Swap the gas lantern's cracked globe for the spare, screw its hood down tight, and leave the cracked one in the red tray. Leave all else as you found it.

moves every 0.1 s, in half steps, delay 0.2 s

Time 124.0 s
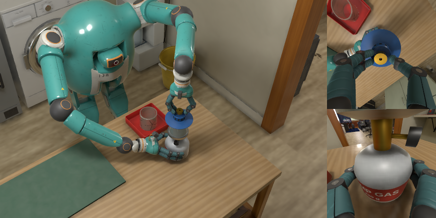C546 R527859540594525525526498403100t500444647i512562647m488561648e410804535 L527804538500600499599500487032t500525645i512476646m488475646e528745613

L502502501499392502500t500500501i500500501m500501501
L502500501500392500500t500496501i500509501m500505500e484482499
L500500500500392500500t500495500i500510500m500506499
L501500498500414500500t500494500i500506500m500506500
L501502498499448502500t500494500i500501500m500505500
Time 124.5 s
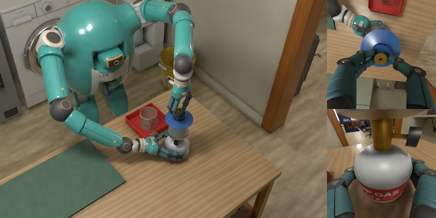C546 R527859540594525525526498403100t500444647i512562647m488561648e410804534 L527804539500600500571500571030t500524646i512477647m488477647e526741613

L503500499500484500500t500499500i500502500m500502500
L503500499500512500500t500492497i500508498m500505498
L502502497500550500500t500487494i500513495m500509496
L502502497500584500500t500487494m500509496
L502502497500604500500t500486494i500513495m500510497
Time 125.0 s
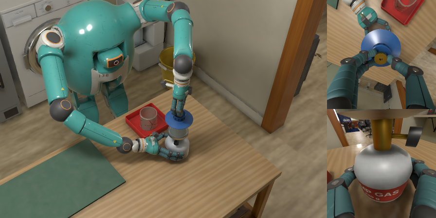C546 R527859540594525525526498403100t500444647i512562647m488561648e410804534 L526804539500600500539501592020t500519646i512482647m488482647e524740613

L502500497500608500500t500485494i500513495
L502500497501610498500t500483494i500515495m500511497
L502500497501608498500t500482493i500515494m500512496
L501500498500608500500t500484494i500515495m500511496
L499502497500608500500t500482492i500516494m500513495
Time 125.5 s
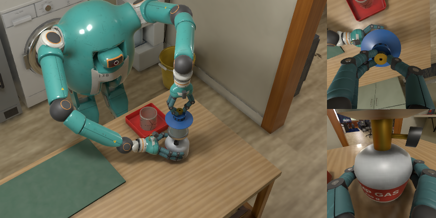C546 R527859540594525525526498403100t500444647i512562647m488561648e410804534 L527804538500600500597500525017t500518645i512484647m488484646e527743613

L499502497501608498500t500486494i500513495m500510496
L499502497501610498500t500487495i500512496m500509497
L499502497502610501500e499506497
L499502497502610501500m500508497
L498502499500610500500
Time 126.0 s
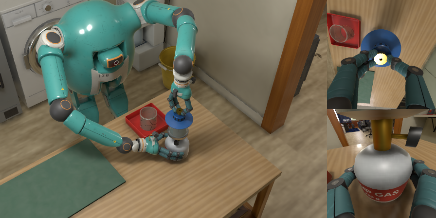C546 R527859540594525525526498403100t500444647i512562647m488561648e410804534 L527804538500600499572499431017t500518645i512484647m488484646e530747613

L498502499500610500500
L498502499500610500500
L498502499500610500500
L498502499500608500500
L500502500500608500500
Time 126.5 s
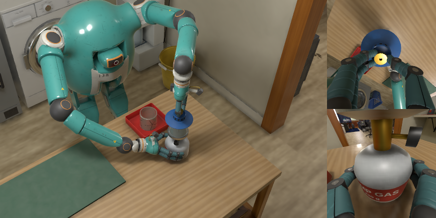C546 R527859540594525525526498403100t500444647i512562647m488561648e410804535 L526804538499600499468499405018t500518645i512484647m488484646e531749613

L500502500500608500500t500486494i500514495m500509497
L500502500500610500500t500487495i500512495m500508497
L500502500500608500500
L500502500500610500500i500513495m500509497
L500502500500610500500
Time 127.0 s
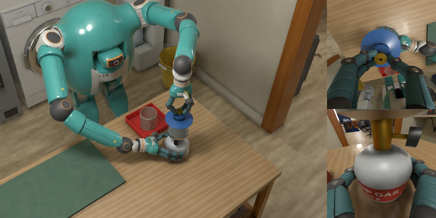C546 R527859540594525525526498403100t500444647i512562647m488561648e410804535 L526804538499600499403499478018t500518645i512484647m488483646e532752613

L502502501500608500500t500486495e503500499
L502502501500608500500
L502502501500608500500t500487495
L503502499501608498500t500494498i500506498m500504499
L503502499501606498500t500501500i500499500m500499500
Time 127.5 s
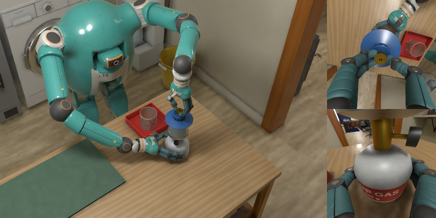C546 R527859540594525525526498403100t500444647i512562647m488561648e410804534 L526804538499600499430500572017t500518645i512484647m488483646e534753613

L501502498502576501500t500502500i500498500m500498500
L501502498502534501500t500503500i500497500m500497500
L501502498500508500500t500504500i500497500m500496500
Lt500508500i500491500m500491500
hold
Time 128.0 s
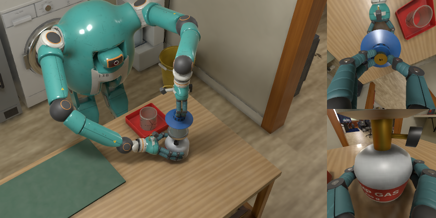C546 R527859540594525525526498403100t500444647i512562647m488561648e410804534 L526804539499600500488500599022t500520646i512481647m488481646e534755612

hold
L501502498500454500500m500498500
L501502498500408500500
L498500499500394500500
L498500499500392500500
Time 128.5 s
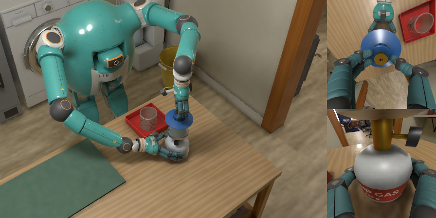C546 R527859540594525525526498403100t500444647i512562647m488561648e410804534 L526804538499600500465500594039t500528646i512473647m488473646e534755613

L501502498500390500500e496488502
L502502497499390502500
L502500497499392502500
L501500498500390500500
L499500497500392500500
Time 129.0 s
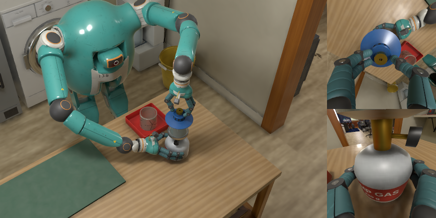C546 R527859540594525525526498403100t500444647i512562647m488561648e410804534 L526804538499600499405499530039t500528646i512472647m488473646e533753613

L499500497500392500500
L502502497500390500500
L502502497500390500500e492488502
L503502499500390500500
L503498499500392500500
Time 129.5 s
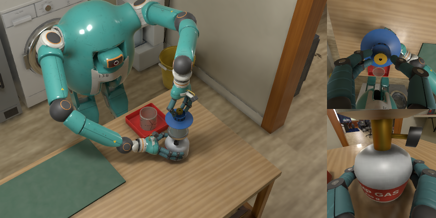C546 R527859540594525525526498403100t500444647i512562647m488561648e410804534 L526804538500600499432499427039t500528646i512472647m488473646e532751613

L503502499500392500500
L501502498500392500500
L501502498499390502500
L503500499499390502500t500497500i500503500m500503500e493484503
L504500501500390500500t500495499i500505499
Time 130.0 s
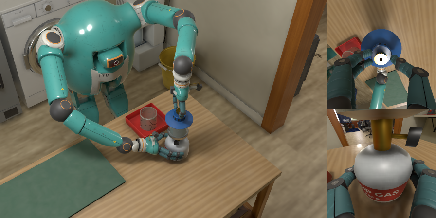C546 R527859540594525525526498403100t500444647i512562647m488561648e410804534 L526804538500600500517500401039t500528646i512472647m488473646e531749613

L503500499500392500500t500498500i500503500
L501500498500392500500t500494499i500505499m500504499
L500502500500392500500t500501500i500499500m500501500
L500502500500390500500i500499500
L502500501500390500500m500499501
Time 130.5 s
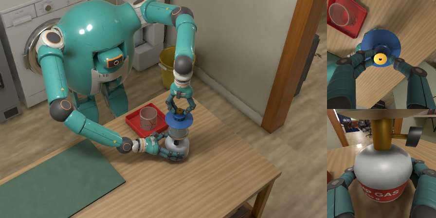C546 R527859540594525525526498403100t500444647i512562647m488561648e410804534 L527804538500600499593500463031t500524645i512476646m488476646e529745613

L502500501499390502500
L500502500499392502500t500497500i500504500m500504500
L501500498500392500500t500490500i500510500m500505500e483484500
L500500500500396500500i500505500m500505500
L500500500500426500500t500496500i500505500m500505500
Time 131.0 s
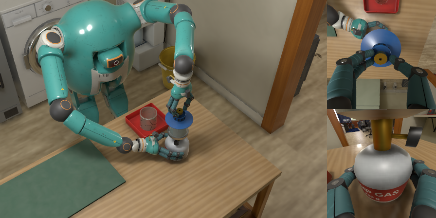C546 R527859540594525525526498403100t500444647i512562647m488561648e410804534 L527804538500600500573501568030t500524645i512478646m488478647e527742613

L501502498499460502500t500501500i500499500m500505500
L501502498500494500500t500496499i500504499m500503499
L501502498500522500500t500486495i500510497m500507497
L501502498502560501500t500483493i500513495m500509496
L501502498500592500500
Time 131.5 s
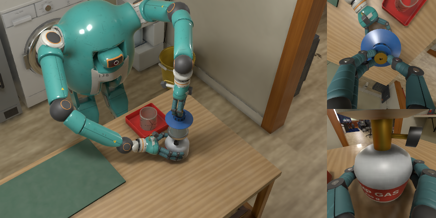C546 R527859540594525525526498403100t500444647i512562647m488561648e410804534 L526804539500600500539500592020t500519646i512481647m488483647e524740613

L502502497500606500500t500485494i500512496m500509497
L502500497500608500500
L501500498500608500500
L499502497501610498500
L499502497501610498500
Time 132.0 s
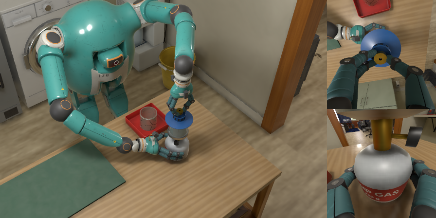C546 R527859540594525525526498403100t500444647i512562647m488561648e410804534 L527804538499600499596501529017t500517645i512482646m488484646e527743613

L499502497500608500500
L501502498500610500500
L501502498501608498500
L499502497501608498500e501506498
L498502499500610500500
